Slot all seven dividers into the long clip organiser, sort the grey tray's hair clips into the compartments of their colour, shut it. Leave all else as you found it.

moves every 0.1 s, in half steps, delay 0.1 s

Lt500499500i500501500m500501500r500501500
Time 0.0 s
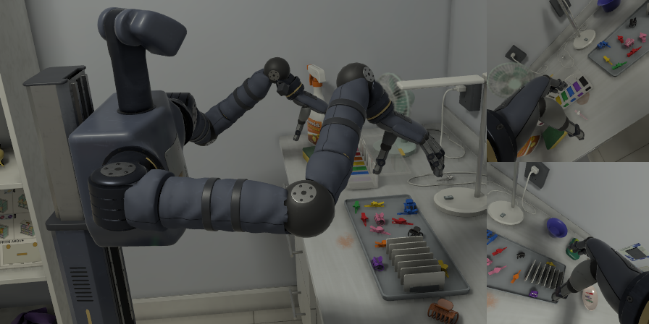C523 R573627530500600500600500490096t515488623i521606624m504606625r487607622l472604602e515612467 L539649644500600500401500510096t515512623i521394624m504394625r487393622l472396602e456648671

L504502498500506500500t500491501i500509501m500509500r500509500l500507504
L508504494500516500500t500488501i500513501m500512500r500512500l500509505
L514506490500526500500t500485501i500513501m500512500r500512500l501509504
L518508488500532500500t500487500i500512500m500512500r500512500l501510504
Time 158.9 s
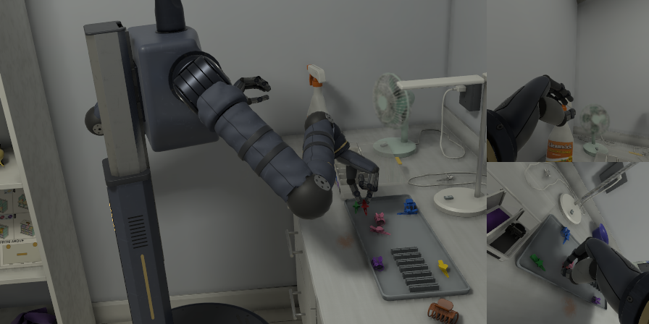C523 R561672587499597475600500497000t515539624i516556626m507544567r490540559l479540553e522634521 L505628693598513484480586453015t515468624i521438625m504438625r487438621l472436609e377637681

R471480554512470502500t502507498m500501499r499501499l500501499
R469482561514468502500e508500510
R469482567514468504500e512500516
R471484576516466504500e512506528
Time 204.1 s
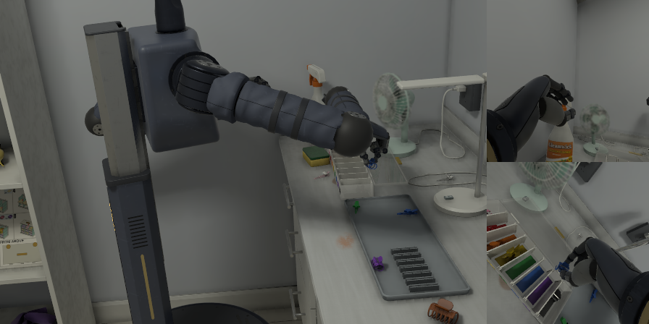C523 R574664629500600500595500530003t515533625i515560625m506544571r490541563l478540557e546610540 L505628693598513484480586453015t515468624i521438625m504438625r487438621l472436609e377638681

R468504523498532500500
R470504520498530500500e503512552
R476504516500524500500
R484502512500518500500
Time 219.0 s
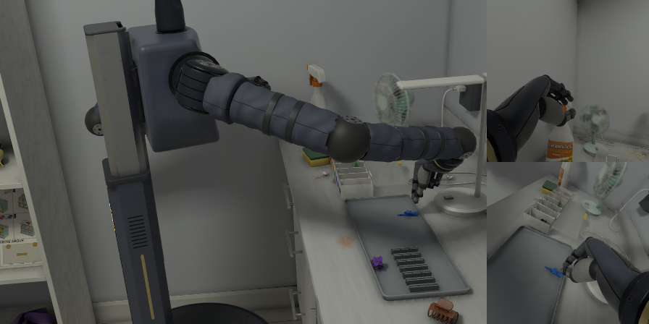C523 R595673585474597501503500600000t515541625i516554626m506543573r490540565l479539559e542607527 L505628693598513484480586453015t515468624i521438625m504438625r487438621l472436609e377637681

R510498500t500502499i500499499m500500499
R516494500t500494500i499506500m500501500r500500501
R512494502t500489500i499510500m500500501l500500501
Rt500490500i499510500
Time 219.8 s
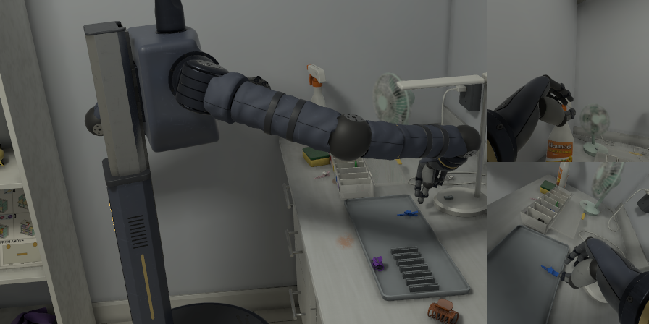C523 R597672585474597501503500600008t515530624i515564625m506544574r490540567l479539560e543607530 L505628693598513484480586453015t515468624i521438625m504438625r487438621l472436609e377637681

hold
R500494494500508500500
R498492488500516500500
R496498486500516500500
R498506490500510500500
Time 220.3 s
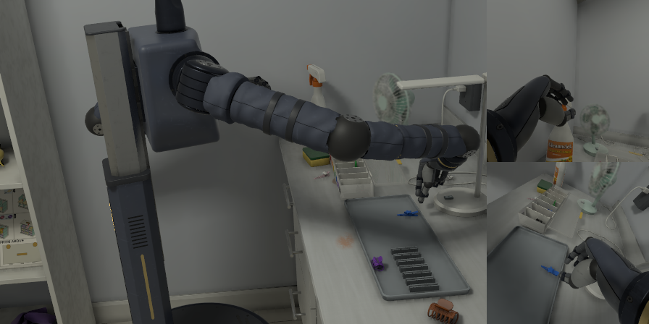C523 R597671584474597502509500600008t515530624i515564625m506544574r490540567l479539560e542606526 L505629693598513484480586453015t515468624i521438625m504438625r487438621l472436609e377637681

R500506496
R500502502500502500500
R500500502
hold
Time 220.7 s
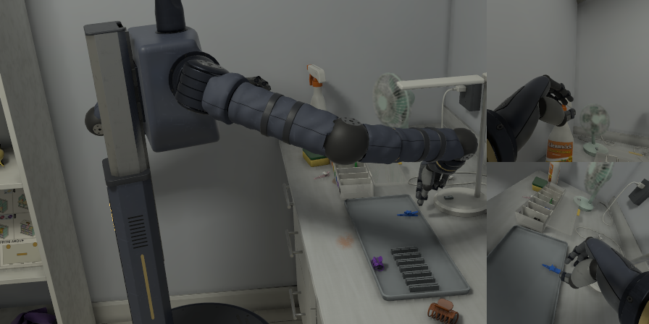C523 R597672583474597504514500599008t515530624i515564625m506544574r490540567l479539560e540607524 L506629693598513484480586453015t515468624i521438625m504438625r487438621l472436609e377637681

hold
R500500500
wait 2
R492518500
R486534502
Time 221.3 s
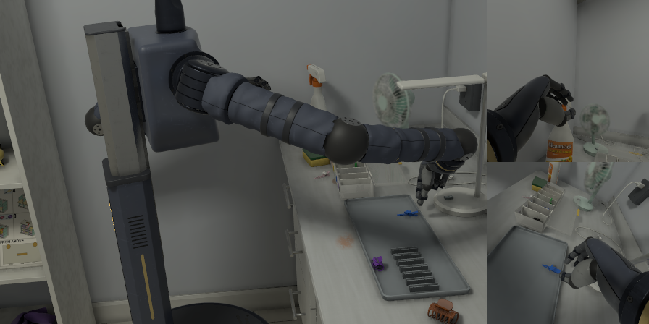C523 R597672583474597504514500599008t515530624i515564625m506544574r490540567l479539560e540607524 L505628693598513484480586453015t515468624i521438625m504438625r487438621l472436609e377637681

R486538502
R492528502
R496524500
R498520500
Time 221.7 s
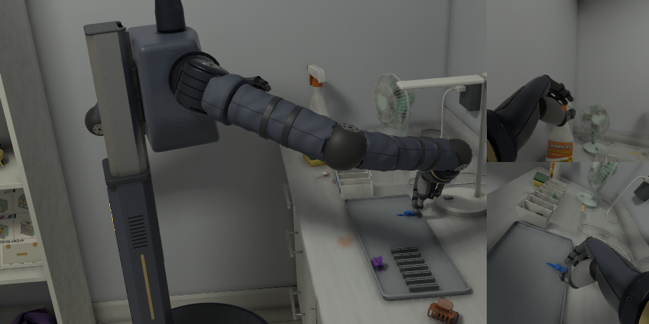C523 R594679584474597504514500599008t515530624i515564625m506544574r490540567l479539560e539610524 L505628693598513484480586453015t515468624i521438625m504438625r487438621l472436609e377637681

R500512500
R500504500
hold
hold
Rt499505500i500496500
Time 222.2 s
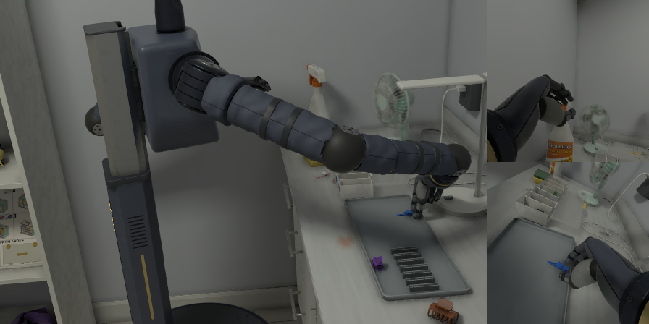C523 R594682584474597504514500599008t515530624i515564625m506544574r490540567l479539560e539611525 L505628693598513484480586453015t515468624i521438625m504438625r487438621l472436609e377637681

hold
Rt499506500i500496500
Rt500507499i501496500
Rt500507499i501496500
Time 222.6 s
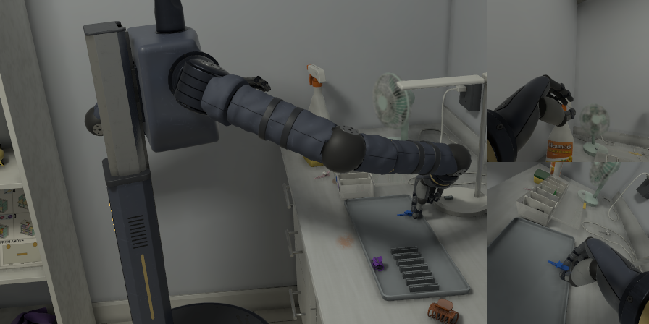C523 R594681583475597503514500599004t515532625i516560625m506544574r490540567l479539560e539611525 L505628693598513484480586453015t515468624i521438625m504438625r487438621l472436609e377637681

Rt500507499i501496500
Ri500495500
Rt500504499i500497499m500500499r500500499l500500499
Rt500508497i501493497m500500497r500500497l500500497
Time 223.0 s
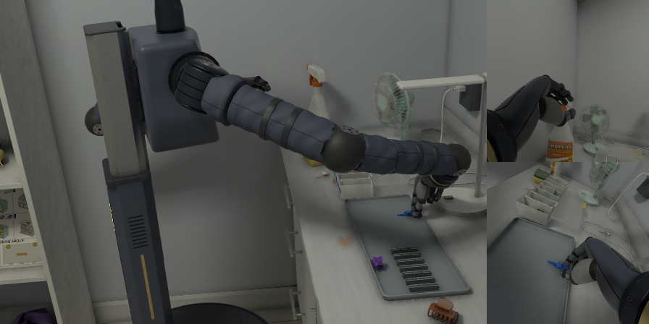C523 R594681583475597504514500599000t515536625i516557626m506544574r490540567l479539560e539611525 L505628693598513484480586453015t515468624i521438625m504438625r487438621l472436609e377637681

hold
Rt500510497i501493498m500500497r500500497l501500497
Rm500500497r500500497
R500498500m500500497r500500497l501501498
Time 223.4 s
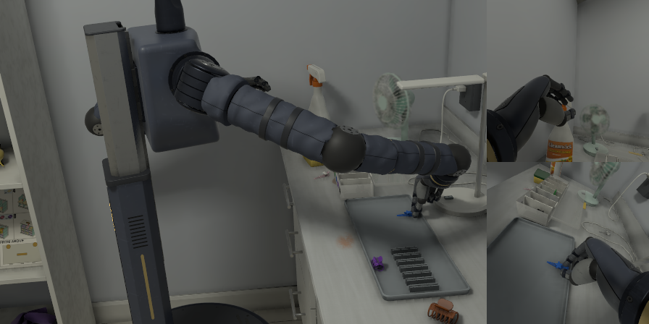C523 R594682584475597504514500599000t515537624i516556625m506544571r490540563l479540556e539611525 L505628693598513484480586453015t515468624i521438625m504438625r487438621l472436609e377637681

R500490500m500500497r500500497l500500498e502488496
R500480500t501507498i501493498m500500497l500500498
R500472500t501505499i501495498r500501498l500501498
R500468500r500502499l500501500
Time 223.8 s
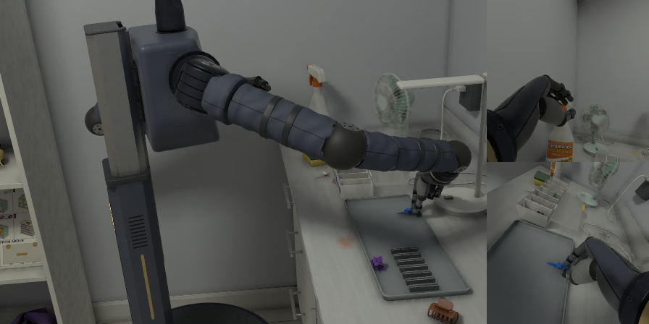C523 R594679584474597504514500599000t515537624i516557626m506544567r490540560l479540554e539609524 L505628693598513484480586453015t515468624i521438625m504438625r487438621l472436609e377637681

R500466500m500500501r500501500l500500501
R500474500
hold
R500496500
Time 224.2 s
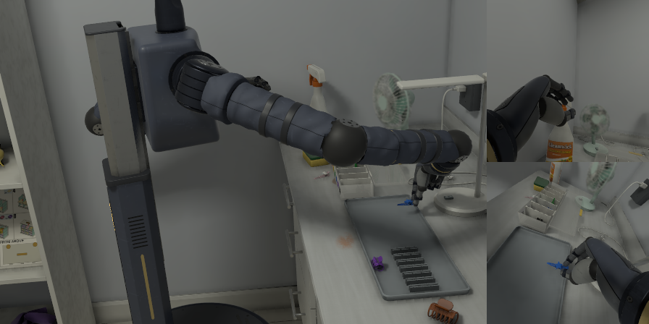C523 R594673584475597504514500599000t515537625i516556625m506544568r490541559l478540554e539607522 L505628693598513484480586453015t515468624i521438625m504438625r487438621l472436609e377637681

hold
hold
R482486512500500494500
R462472525498498488500
R437472535496498480500
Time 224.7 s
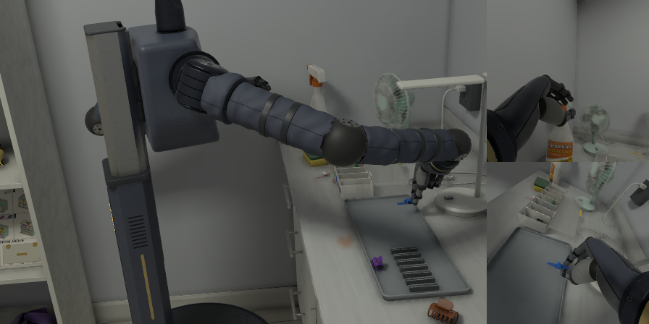C523 R593672585476597504514500599000t515537625i516556625m506544568r490541559l478540554e538606520 L506629693598513484480586453015t515468624i521438625m504438625r487438621l472436609e377637681

R419480545498498474500
R409484551498496472500e471474452
R407484554498496472500e479474466
R407486556498496470500e486482478
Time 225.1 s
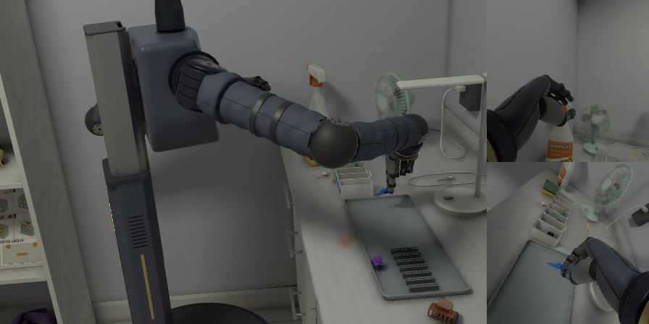C523 R578667593494600500512501599000t515537625i516556625m506544568r490541559l478540554e532601509 L505628693598513484480586453015t515468624i521438625m504438625r487438621l472436609e377637681

R409486555497494468500
R415486555497494468500
R423484557497496468500
R429482565500496472500t502506498i500494499r500500501
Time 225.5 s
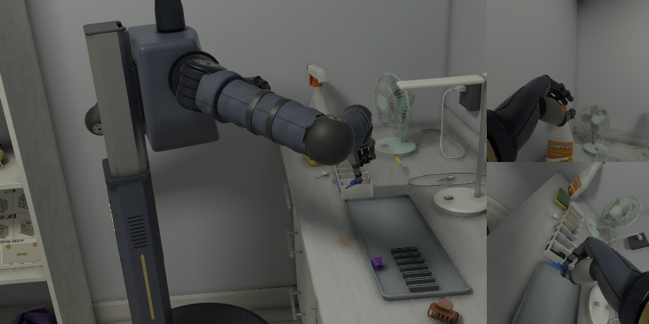C523 R559664605517599498508501600000t515537625i516556625m506544568r490541559l478540554e531599507 L505628693598513484480586453015t515468624i521438625m504438625r487438621l472436609e377637681

R441480575500496476500t502507498
R471482582498498476500t500505499i500496499m500500499r500501499l500500499
R503486588498498472500t500506498i501495498m500500498
R502504478500500508500m500500498r499501498l500501498
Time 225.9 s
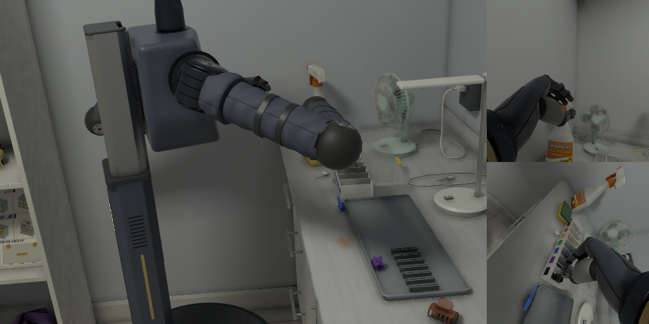C523 R548660621536593498506500600000t516541624i516553625m506544567r490541560l478540554e537606518 L505628693598513484480586453015t515468624i521438625m504438625r487438621l472436609e377637681

Ri501495498m500500498
hold
Rr500500499
R502502504500500500500
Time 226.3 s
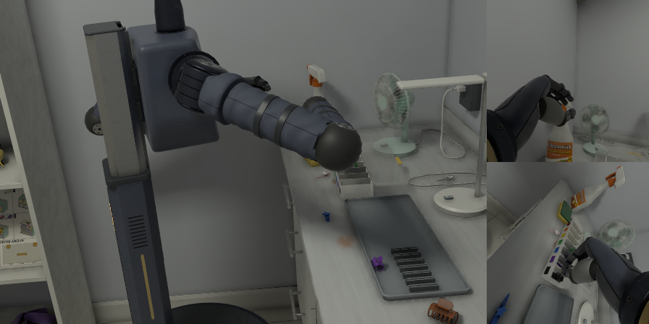C523 R548660617533594498506500600000t515541624i517552625m506544565r490542558l478541552e535606516 L505628692598513484480586453015t515468624i521438625m504438625r487438621l472436609e377637681

R500502500500502500500t500505499
R496502488502510504500t500500499i500500499m500500502r500500502l501500502
R496502478504520510500t500493500i499507500m500497504r500499504l501497503
R496504474504526512500t500489501i499511501m500500505r500498507l500499504
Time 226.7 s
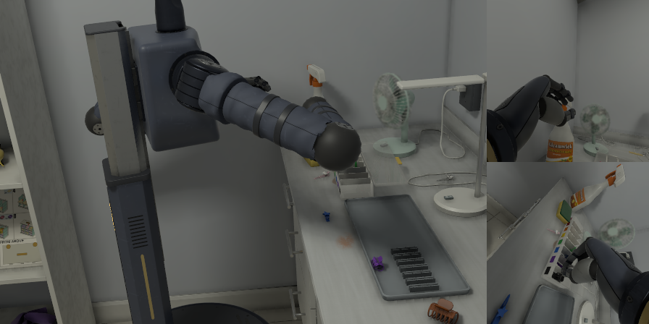C523 R548661617532595497509500600000t515541624i517553625m506544565r490542558l478541553e535606515 L505629693598513484480586453015t515468624i521438625m504438625r487438621l472436609e377637681

R496506474504530514500i499510501m500500504r500499506l500499502
R494508472506532514500m500500502l500500502
R493506468506534514500i499502500m500500502r500500502
R493506468504534516500m500500502l500500502
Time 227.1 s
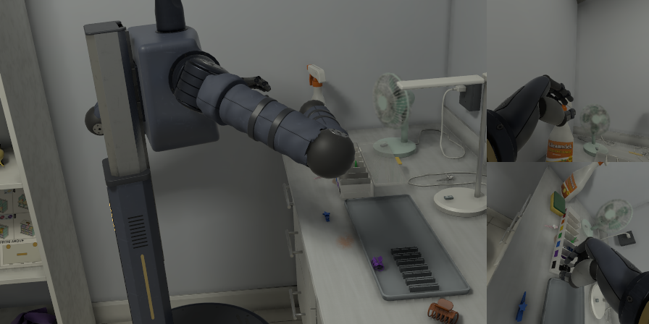C523 R546662612522598496530498595007t515531625i516563625m506543571r490540565l478539557e531608510 L505629693598513484480586453015t515468624i521438625m504438625r487438621l472436609e377637681

R496506470504534516500m500500502e486494480
R496508470506532514500m500500502l501500502
R495508468506532514500
R493506468508532514500
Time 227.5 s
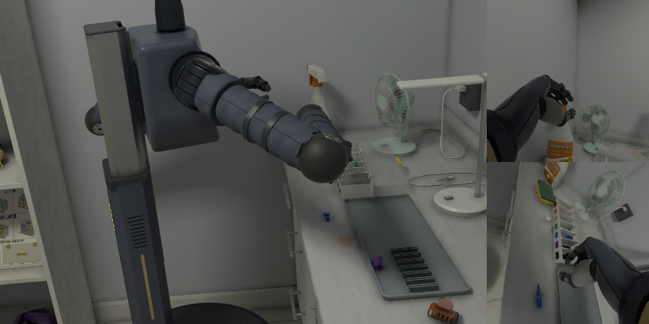C523 R545663605509599496553498585008t515530625i515564625m506543573r490540566l478539559e526607505 L505629693598513484480586453015t515468624i521438625m504438625r487438621l472436609e377637681

R491506468510532512500
R493508468510534510500
R493508468512534510500
R491506468514532508500
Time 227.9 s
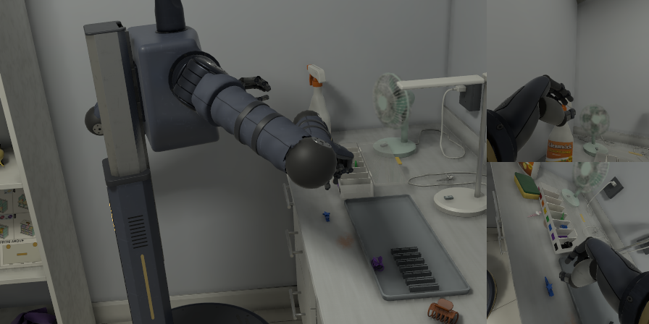C523 R543665598500600502572499569009t515530625i515564625m506543574r490540566l479539559e520607499 L505628693598513484480586453015t515468624i521438625m504438625r487438621l472436609e377637681

R493506466514532508500
R491508466512532508500
R493508468512532510500
R494508470512532510500
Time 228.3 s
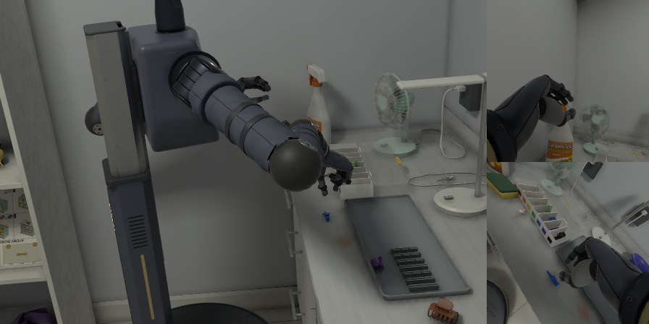C523 R541666591495599513587498549009t515530625i515564625m506543574r490540566l479539559e513604493 L505628693598513484480586453015t515468624i521438625m504438625r487438621l472436609e377637681

R494510472512530508500
R494512478510526506500
R496516486506518504500
R498526490502508502500
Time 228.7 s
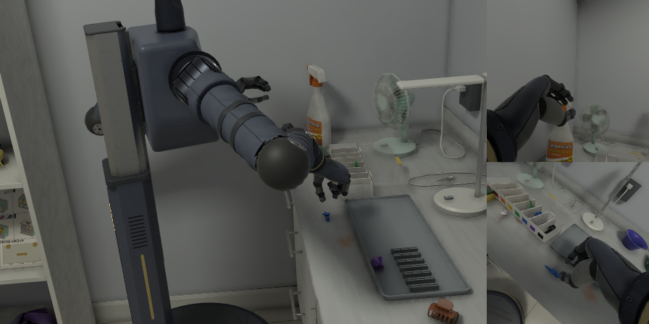C523 R540668586493597523596500529009t515530625i515564625m506543574r490540566l479539559e508602490 L505628693598513484480586453015t515468624i521438625m504438625r487438621l472436609e377637681

R498530492
R498518496
R500506500500500500500
hold
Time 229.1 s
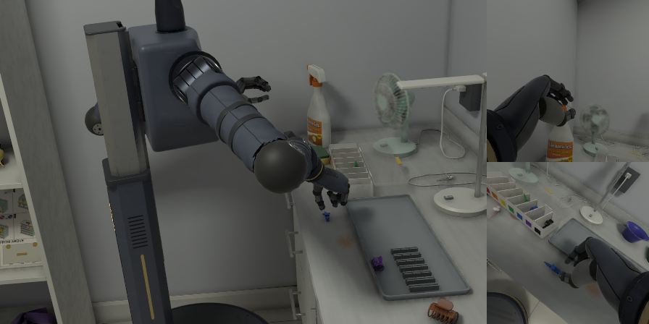C523 R539673584493597525597500525009t515530625i515564625m506543574r490540566l479539559e507603489 L505628693598513484480586453015t515468624i521438625m504438625r487438621l472436609e377637681

R500500500
hold
hold
R498518504
R496534508500498500500
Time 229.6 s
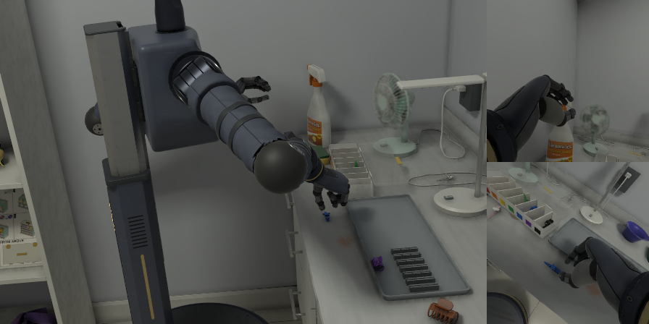C523 R539674584494597525597500525009t515530625i515564625m506543574r490540566l479539559e507603489 L505628693598513484480586453015t515468624i521438625m504438625r487438621l472436609e377637681

R498534508
R500528504500498500500
R498522502
R500520500
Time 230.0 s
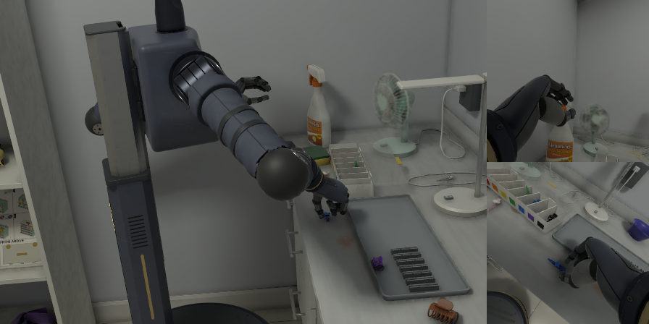C523 R539681586493597525596500527009t515530625i515564625m506543574r490540566l479539559e507607491 L505628693598513484480586453015t515468624i521438625m504438625r487438621l472436609e377637681

R500512500
hold
hold
Rt499505499i500497500
Rt500506500i501496500
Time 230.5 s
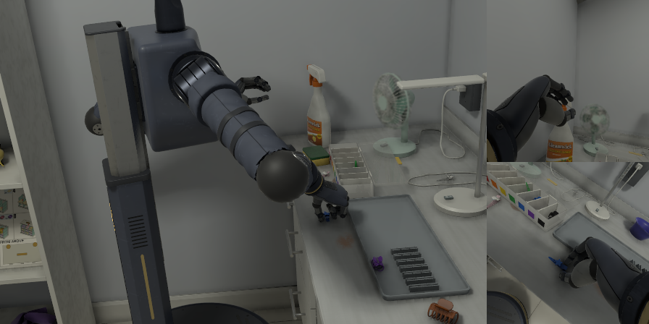C523 R539682586493597525596500527008t515530625i515564625m506543574r490540566l479539559e507609492 L505628693598513484480586453015t515468624i521438625m504438625r487438621l472436609e377637681

Ri501496500
Rt500504500i501496500
Rt500505499i500496500
Rt500505499i500496500
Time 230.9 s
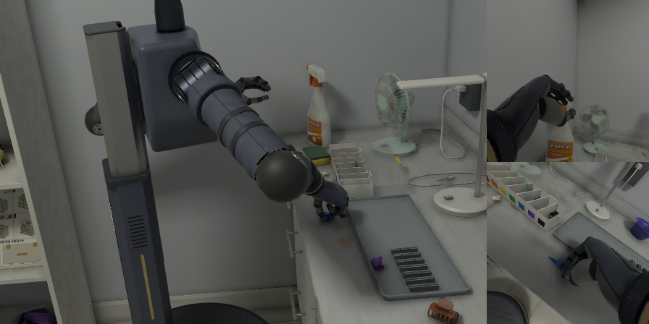C523 R539682586493597524596500527000t515536625i516559625m506543574r490540566l479539559e507609492 L505628693598513484480586453015t515468624i521438625m504438625r487438621l472436609e377637681

Rt500503500
Rt500503499i501496499r500500499
R500500500t500506497i501493497m500500497r500500497l500500497
R500494500
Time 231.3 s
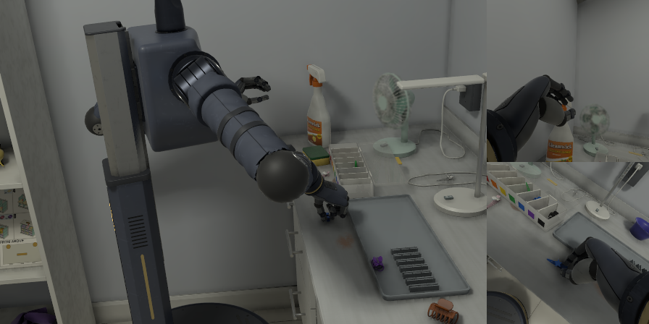C523 R539683586493597525596500526000t516537624i516557626m506543574r490540566l479539559e507609492 L505628693598513484480586453015t515468624i521438625m504438625r487438621l472436609e377637681

R500484500t500507498m500500497r500500497
R500474500t501505499i501497499m500500497r500500497l501501498
R500470500m500500497
R500468500t501505499r500501498l500501498
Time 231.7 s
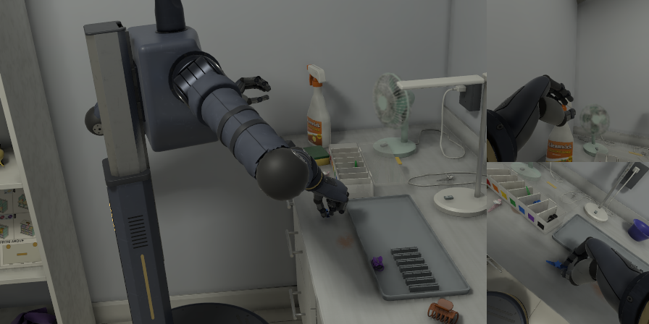C523 R539679586493597524596500526000t515537624i516557625m507544570r490540562l479540556e507607491 L505628693598513484480586453015t515468624i521438625m504438625r487438621l472436609e377637681

R500470500i500496499l500500499
R500480500
hold
hold
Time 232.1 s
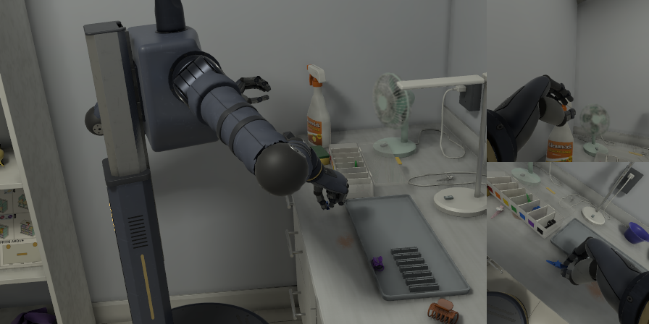C523 R539674586493597524596500526000t515538624i516558625m507544568r490541560l479540554e507604490 L505628693598513484480586453015t515468624i521438625m504438625r487438621l472436609e377637681

hold
R500518500e506502504
R500534500
R500534500
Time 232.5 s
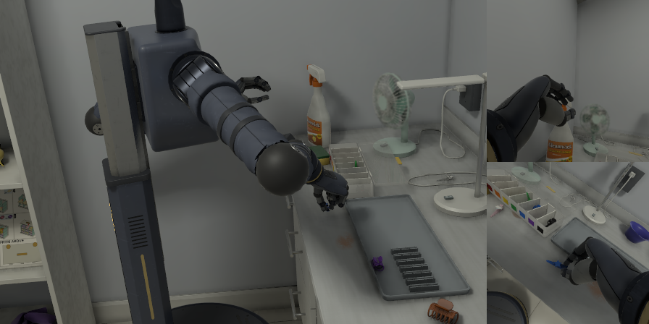C523 R539676586493597524596500526000t515538624i516558625m507543568r490541560l479540554e508605490 L505628693598513484480586453015t515468624i521438625m504438625r487438621l472436609e377637681

R500528500502500500500
R500520500
R500516500
hold
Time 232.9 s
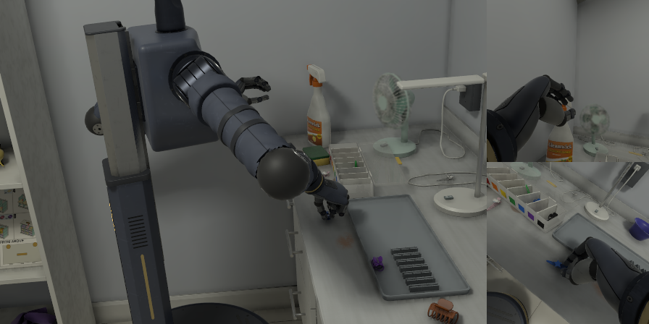C523 R539682586493596525596500527000t515538624i516558625m507543568r490541560l479540554e508607491 L505628693598513484480586453015t515468624i521438625m504438625r487438621l472436609e377637681

hold
R500500500
hold
Rt501503499
R500498500t500501500i500499500
R500496500t500499500i500501500
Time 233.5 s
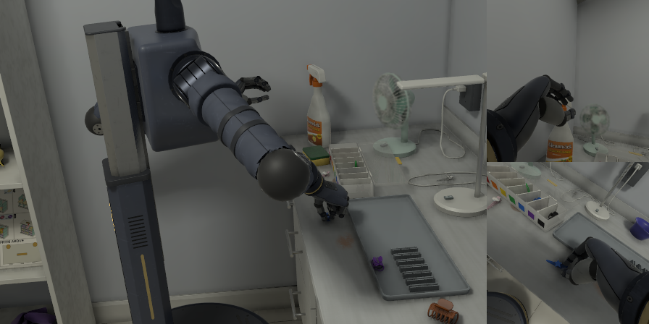C523 R539682586493596525596500527000t515538624i516557625m507543568r490541560l479540554e508608492 L505628693598513484480586453015t515468624i521438625m504438625r487438621l472436609e377637681

R500496500t500498500i500502500
Rt500497500i500503500
Rt500496500i499505500
Rt500495500m500500502r500500502l500500502
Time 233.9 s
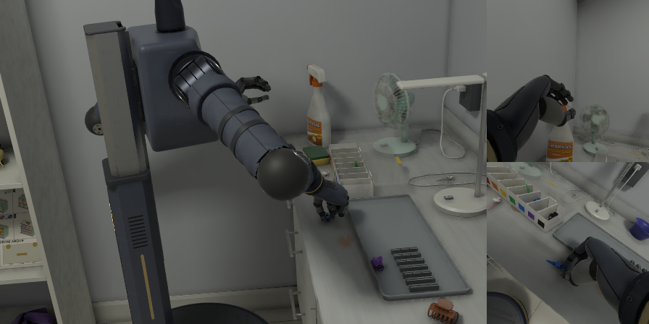C523 R539682586493596525596500526002t515535624i516560625m507543568r490541560l479540554e508608491 L505628693598513484480586453015t515468624i521438625m504438625r487438621l472436609e377637681

Rt500496500r500500503
R500496498m500501503r500501503
R502482494m500500502r500500502l500500502
R504466492t500499500m500500502r500500502
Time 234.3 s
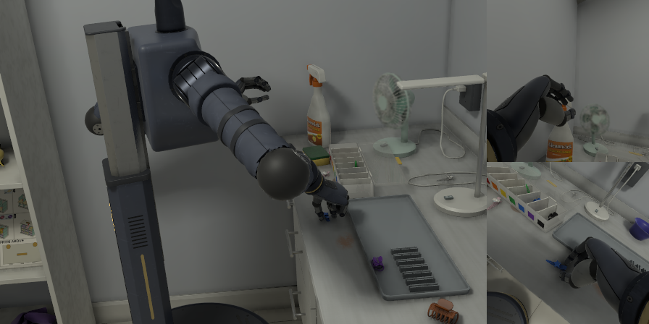C523 R539681585493596525596500526008t515531624i515564626m507544571r490541563l478540556e508607491 L505628693598513484480586453015t515468624i521438625m504438625r487438621l472436609e377637681

R502460490m499500502
R502462490m499500502r500499501l500500501
R502478494m500500502r500499501
hold
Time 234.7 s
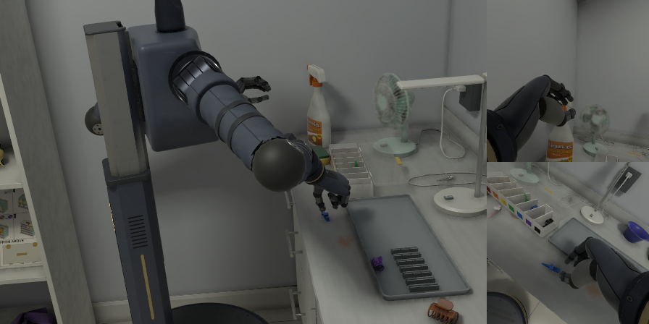C523 R539673583493597525596500526008t515530624i515564626m506544573r490540565l478540558e506602489 L505628693598513484480586453015t515468624i521438625m504438625r487438621l472436609e377637681

R500500500l501499501
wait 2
R502496502500492500500
R502494502500484500500
R504492502500480500500
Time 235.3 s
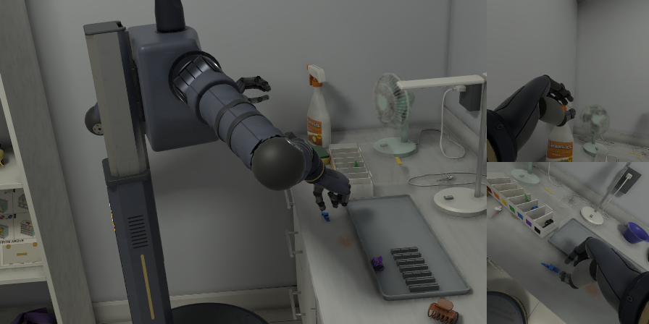C523 R539673583492596525596500529009t515530624i515564626m507544574r490540566l479539559e506601488 L505628693598513484480586453015t515468624i521438625m504438625r487438621l472436609e377637681

R504494502500480500500
R504500502500484500500
R502508500500490500500
R500508500500494500500
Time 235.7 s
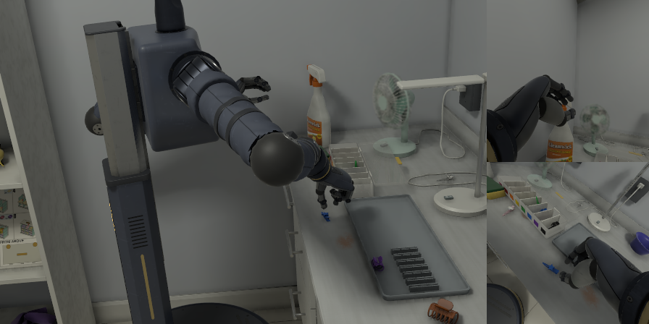C523 R540672584489597524591500542009t515530624i515564626m507544574r490540566l479539559e505598488 L505628693598513484480586453015t515468624i521438625m504438625r487438621l472436609e377637681

hold
hold
hold
hold
R496518506
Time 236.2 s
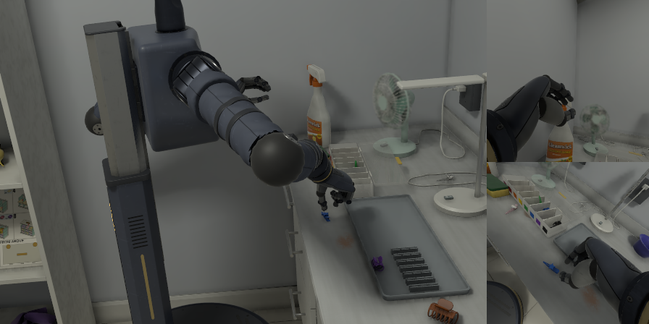C523 R540673584488597523590500544009t515530624i515564626m507544574r490540566l479539559e505598488 L505628693598513484480586453015t515468624i521438625m504438625r487438621l472436609e377637681

R492536512
R492538512
R496530508
R498524504
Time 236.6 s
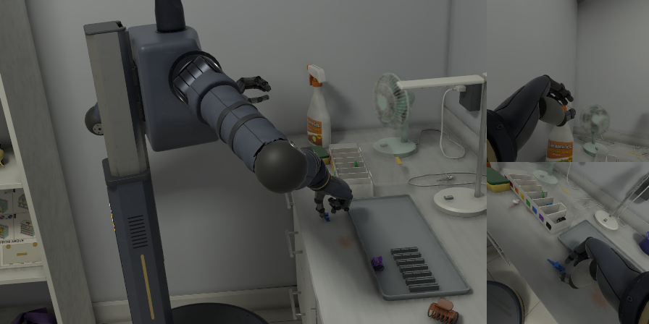C523 R539679586488597523590500544009t515530624i515564626m507544574r490540566l479539559e507603490 L505628693598513484480586453015t515468624i521438625m504438625r487438621l472436609e377637681

R498520502
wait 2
R500502500
hold
Rt500504500i501496500
Ri501495500
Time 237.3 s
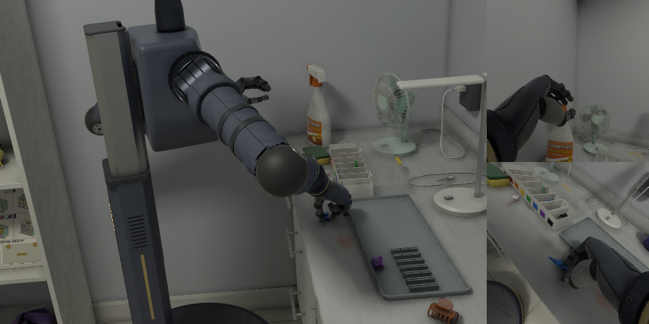C523 R539683586488597523590500544008t515530624i515564625m507544574r490540566l479539559e507605491 L505628693598513484480586453015t515468624i521438625m504438625r487438621l472436609e377637681

Rt500505500i500494500
Rt500505500i500495500
R502500500t500505500i501495500
R502494500t500505500i501494500
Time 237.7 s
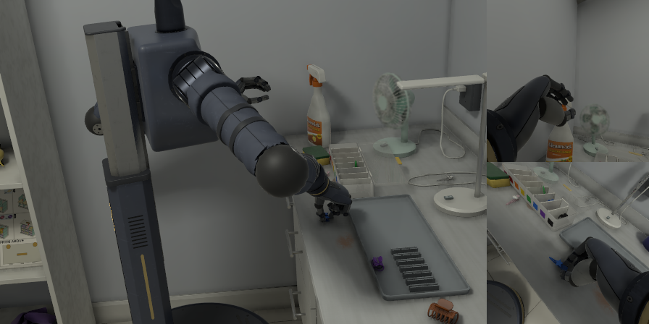C523 R539682586488597523590500544002t515534625i516558626m506544574r490540566l479539559e507605491 L505628693598513484480586453015t515468624i521438625m504438625r487438621l472436609e377637681

R502486500t499502499i500497499
R500476500t500506498i501493497m500500498r500500499l500500499
R500470500t501504498i501495497m500500497r500500497l500500497
R500468500t501506498i500499498m500500497
